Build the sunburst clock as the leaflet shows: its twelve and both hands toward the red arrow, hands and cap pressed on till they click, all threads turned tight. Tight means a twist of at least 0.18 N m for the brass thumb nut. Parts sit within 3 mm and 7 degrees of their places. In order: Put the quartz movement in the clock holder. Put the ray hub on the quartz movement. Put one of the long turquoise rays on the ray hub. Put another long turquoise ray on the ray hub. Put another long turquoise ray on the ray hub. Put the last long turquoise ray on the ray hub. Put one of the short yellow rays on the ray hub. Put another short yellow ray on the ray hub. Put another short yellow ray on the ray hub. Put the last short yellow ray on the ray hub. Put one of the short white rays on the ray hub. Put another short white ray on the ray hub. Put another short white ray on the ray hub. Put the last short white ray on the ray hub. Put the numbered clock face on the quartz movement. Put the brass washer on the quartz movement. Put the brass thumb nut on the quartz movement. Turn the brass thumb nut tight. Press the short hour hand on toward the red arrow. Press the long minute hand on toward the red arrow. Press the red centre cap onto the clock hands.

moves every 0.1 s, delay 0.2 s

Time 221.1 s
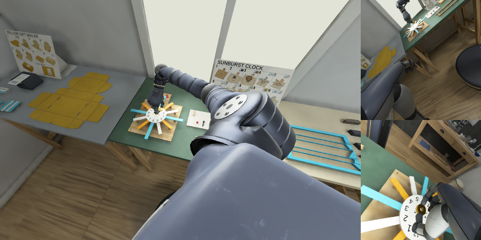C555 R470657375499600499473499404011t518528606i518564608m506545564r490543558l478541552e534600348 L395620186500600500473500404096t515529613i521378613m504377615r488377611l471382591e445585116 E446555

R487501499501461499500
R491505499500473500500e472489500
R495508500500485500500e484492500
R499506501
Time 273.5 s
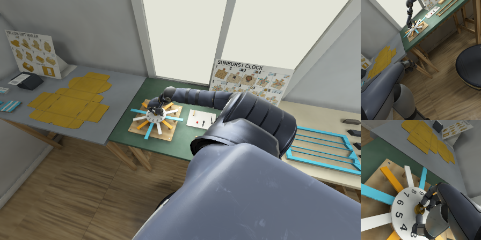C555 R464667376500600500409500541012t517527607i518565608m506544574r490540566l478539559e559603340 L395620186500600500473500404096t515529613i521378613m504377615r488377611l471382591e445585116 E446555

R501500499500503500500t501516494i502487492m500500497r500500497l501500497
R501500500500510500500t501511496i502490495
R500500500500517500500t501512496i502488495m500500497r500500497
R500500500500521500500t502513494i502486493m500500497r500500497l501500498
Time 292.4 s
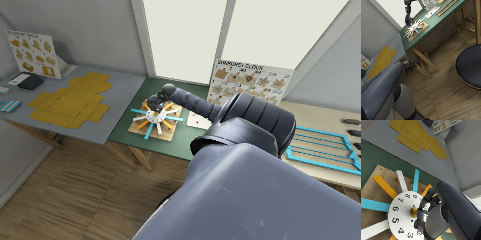C555 R464660376500600500415500552001t518534606i518557608m507545563r490543556l478542551e555617326 L395620186500600500473500404096t515529613i521378613m504377615r488377611l471382591e445585116 E446555

R500509500
R500509500
R500506500
hold
hold
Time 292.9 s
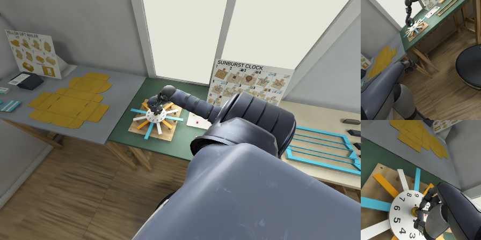C555 R464663376500600500415500552001t518534606i518557608m507545563r490543556l478542551e555618326 L395620186500600500473500404096t515529613i521378613m504377615r488377611l471382591e445585116 E446555

hold
R500502500t503520488i505481486
R500504500t503524484i505478482
Rt504525483i506477481
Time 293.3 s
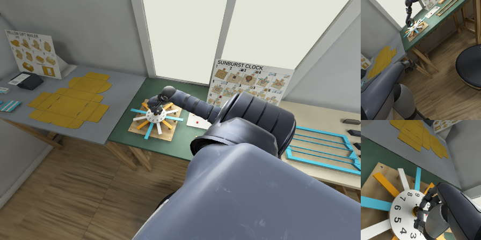C555 R464663376500600500415500552001t518534606i518557608m507545563r490543556l478542551e555618326 L395620186500600500473500404096t515529613i521378613m504377615r488377611l471382591e445585116 E446555

hold
hold
hold
R500502500
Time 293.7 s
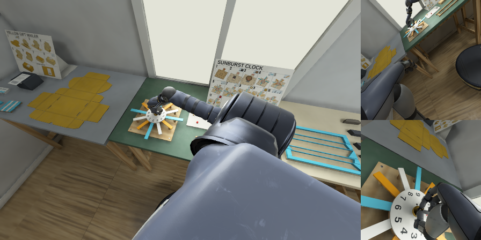C555 R464664376500600500415500552001t518534606i518557608m507545563r490543556l478542551e555618325 L395620186500600500473500404096t515529613i521378613m504377615r488377611l471382591e445585116 E446555

R500503500
R500504500
R500505500
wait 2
R500507500
R500509500
R500511500
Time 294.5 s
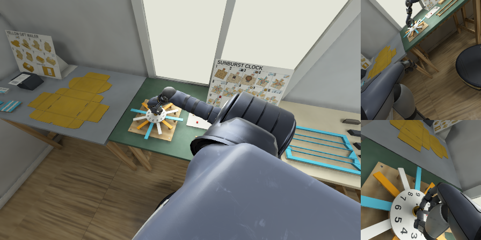C555 R464664376499600500415499552001t518534606i518557608m507545563r490543556l478542551e554618326 L395620186500600500473500404096t515529613i521378613m504377615r488377611l471382591e445585116 E446555

R500513500
R500513500
hold
R500512500
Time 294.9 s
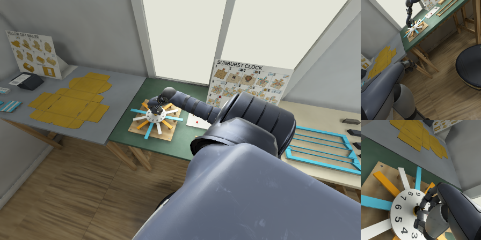C555 R463665377499600501415499552001t518534606i518557608m507545563r490543556l478542551e554618326 L395620186500600500473500404096t515529613i521378613m504377615r488377611l471382591e444586117 E446555

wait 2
R500508500
R500504500
R500501500
R500498500
R500497500
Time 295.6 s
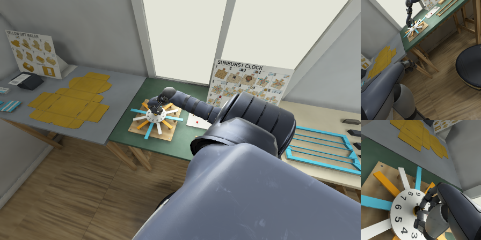C555 R464664376500600500415500552001t518534606i518557608m507545563r490543556l478542551e555618325 L395620186500600500473500404096t515529613i521378613m504377615r488377611l471382591e445585116 E446555

hold
hold
hold
hold
hold
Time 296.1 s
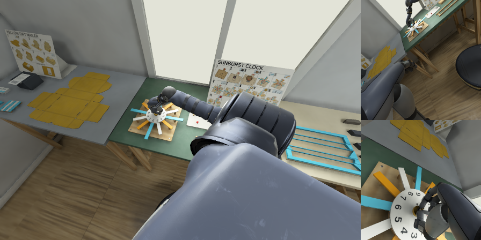C555 R464664376500600500415500552001t518535607i518556608m507545563r490543556l478542551e555618325 L395620186500600500473500404096t515529613i521378613m504377615r488377611l471382591e445585116 E446555

Rt502514492i503487492
Rt501500500i500499500
Rt500498500i500501500
Rt500497500i500503500
Rt500495501i500505500
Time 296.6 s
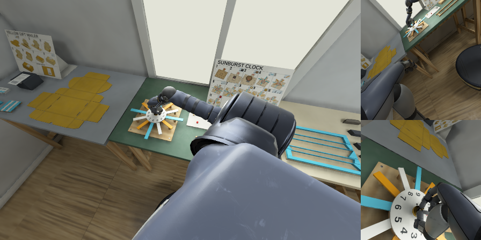C555 R464664376500600500415500552001t518534607i518556609m507545563r490543556l478542551e555618325 L395620186500600500473500404096t515529613i521378613m504377615r488377611l471382591e445585116 E446555

Rt500494501i499509500m500499505r500500503l500499503
Rt499496499i499507499m500500506r500499504
Rm500500506r500496505l501497504
Rm500500506r500498505l501499504
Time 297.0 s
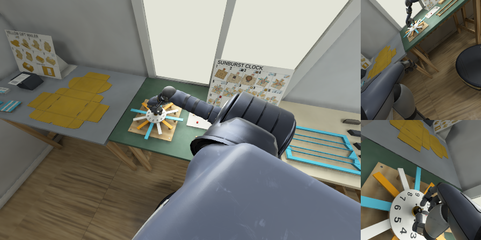C555 R464663376500600500415500552010t518529608i518563608m507544565r490543558l478541553e555618326 L395620186500600500473500404096t515529613i521378613m504377615r488377611l471382591e445585116 E446555

Rm500499505r500500504l501499504
Rr500501503
Rm500500502r500500502l500500502
Rt500501500r500500502
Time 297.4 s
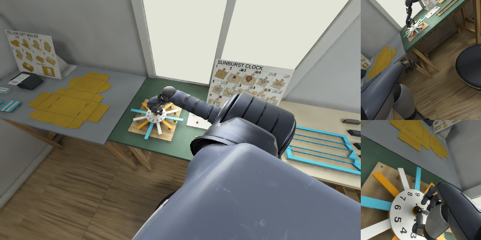C555 R464664376500600500415500552012t517528606i517566608m507543573r490541563l479539558e555618326 L395620186500600500473500404096t515529613i521378613m504377615r488377611l471382591e445585116 E446555

R500502500r500500502l500500501
Rr500499501
hold
hold
R500489500t500499500i500501500
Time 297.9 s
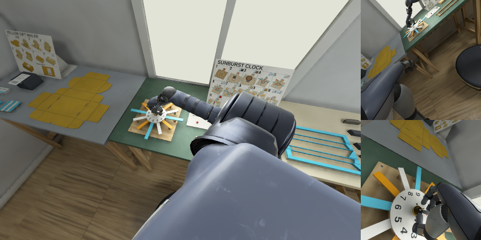C555 R464664376500600500415500552011t517528606i517566608m507544574r490541566l479539559e555618325 L395620186500600500473500404096t515529613i521378613m504377615r488377611l471382591e445585116 E446555

R504479499
R522477497500498500500
R542484495500496500500
R556490493500495500500e552477490
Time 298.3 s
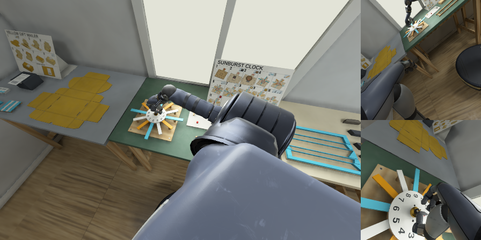C555 R465660376500600500415500552012t517528606i517567608m507544574r490540566l479539559e556617326 L395620186500600500473500404096t515529613i521378613m504377615r488377611l471382591e445585116 E446555

R561495492500494500500e553474483
R562499492500494500500e551472479
R562502493500494500500e546472475
R562504492499494499500e539476471
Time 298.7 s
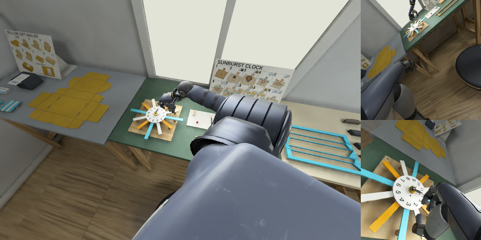C555 R486655373500600500411500546012t517528606i517567608m507544574r490540566l479539559e576607322 L395620186500600500473500404096t515529613i521378613m504377615r488377611l471382591e445585116 E446555

R563506492499494499500
R562508493500494500500
R562511493500494500500
R561513493500494499500e511501464
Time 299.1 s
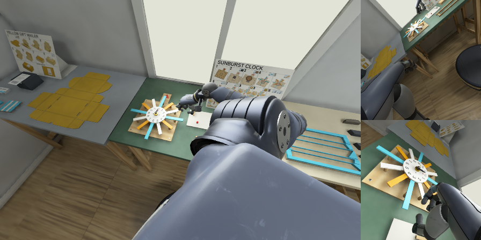C555 R512656369500600500408500538012t517528606i517567608m507544574r490540566l479539559e594597310 L395620186500600500473500404096t515529613i521378613m504377615r488377611l471382591e445585116 E446555

R559517493500494499500e504509466
R551523493499495499500e501508476
R541527495499496499500
R524526498
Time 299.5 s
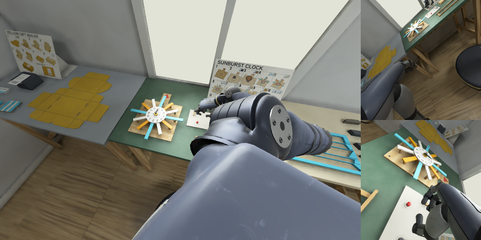C555 R538661366499600501405499530012t517528606i517567608m507544574r490540566l479539559e600596295 L395620186500600500473500404096t515529613i521378613m504377615r488377611l471382591e445585116 E446555

R509522499500499500500
R501512500
R500504499
hold
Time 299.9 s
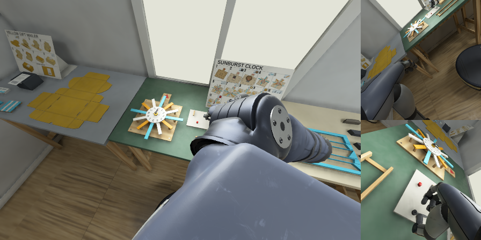C555 R549672365499600500404499527012t517528606i517567608m507544574r490540566l479539559e598599291 L395620186500600500473500404096t515529613i521378613m504377615r488377611l471382591e445585116 E446555

hold
R500504500
R501508500
R501509499
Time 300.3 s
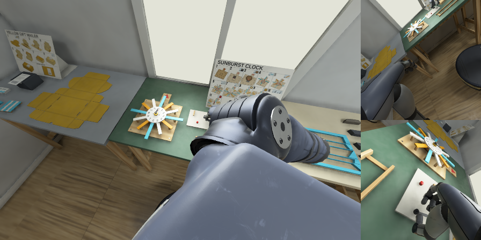C555 R549673365500600500404500527012t517528606i517567608m507544574r490540566l479539559e598599292 L395620186500600500473500404096t515529613i521378613m504377615r488377611l471382591e445585116 E446555

R500508498
R500505499
hold
hold
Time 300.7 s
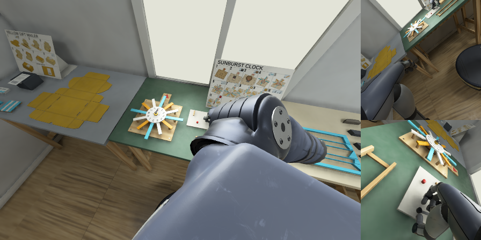C555 R550676364500600500404500527012t517528606i517567608m507544574r490540566l479539559e597601291 L395620186500600500473500404096t515529613i521378613m504377615r488377611l471382591e445585116 E446555

hold
Rt500505500i500495500
hold
hold
Ri500495500
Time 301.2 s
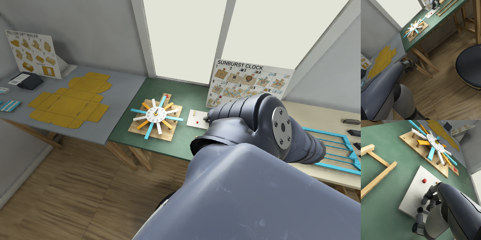C555 R550676364500600500404500527009t517530606i517565608m507544574r490540566l479539559e597601291 L395620186500600500473500404096t515529613i521378613m504377615r488377611l471382591e445585116 E446555

Ri500495500
Rt500501500i500495500
Rt500502500i500495500
Rt501503500i501495500
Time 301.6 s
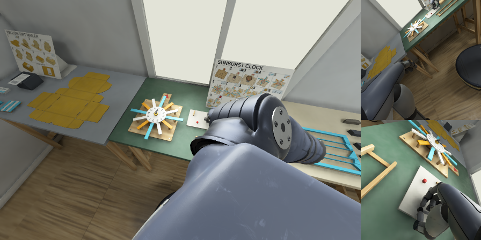C555 R550676364500600500404500527003t517533606i518559608m507544574r490540566l479539559e597601291 L395620186500600500473500404096t515529613i521378613m504377615r488377611l471382591e445585116 E446555

Rt501502499i501497498
Rt501507496i501493495m500500497r500501498l500500498
Rt501512493i502489492r500500497l501500497
Rt501513493m500500497
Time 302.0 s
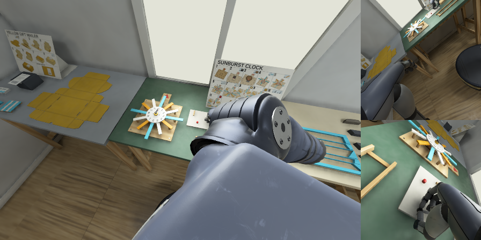C555 R550676365500600500404500527001t518534606i519556608m507544574r490540566l479539559e597601291 L395620186500600500473500404096t515529613i521378613m504377615r488377611l471382591e445585116 E446555

Rt502514493i503487492m500500497r500500497l501501497
Rm500500497r500500497
Rm500500497l500500498
Rm500500497r500500497l500500498
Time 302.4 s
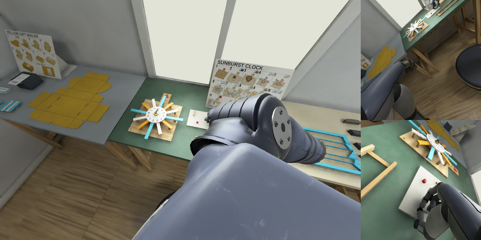C555 R550676365500600500404500527001t518534606i518557608m507544570r490540562l479540556e597601291 L395620186500600500473500404096t515529613i521378613m504377615r488377611l471382591e445585116 E446555

hold
Rm500500497r500501497l500501498
hold
Rm500500497l500501498
Rm500501498r499501499
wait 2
